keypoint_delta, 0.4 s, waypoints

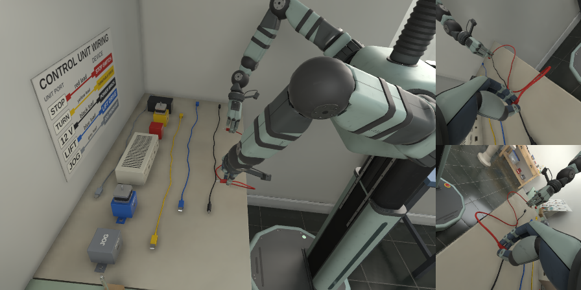R 125 588 867, -9 100 2, -7 1 -100, 5, tips 13 29 104, 20 46 105, 6 48 105, -9 36 47. L 100 586 581, -12 99 -1, -2 -1 -100, 5, tips 13 -28 105, 19 -45 105, 5 -46 106, -8 -36 47. Base. Camera 660, 7 61 79, 99 -11 0

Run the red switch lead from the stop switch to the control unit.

R502499500499500495500500506t502517494i498491496m499491496r500500500 L501499500501501506501501495t501481493i499509496m499511495r500500500 B510500500
